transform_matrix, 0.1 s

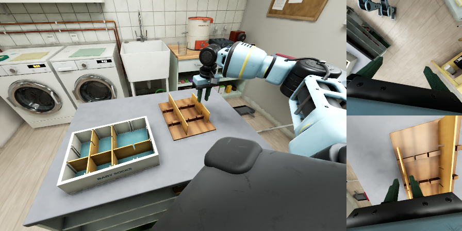R 459 -561 102, 0 -1 -100, 47 88 -1, 29. L 356 385 291, 0 0 -100, 0 100 0, 110. Base. Head -46 41. Camera 183 -61 469, 52 -55 -65, -72 -69 0
right matrix: -0.883 0.469 0.005 0.459 0.469 0.883 -0.011 -0.561 -0.009 -0.007 -1.000 0.102; gripper: 0.029
left matrix: -1.000 0.000 0.000 0.356 0.000 1.000 0.000 0.385 0.000 0.000 -1.000 0.291; gripper: 0.110
base: 0.000 0.000 0.000
head: -0.805 0.713

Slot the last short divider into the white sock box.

right matrix: -0.883 0.469 -0.002 0.461 0.469 0.883 -0.005 -0.560 -0.001 -0.005 -1.000 0.092
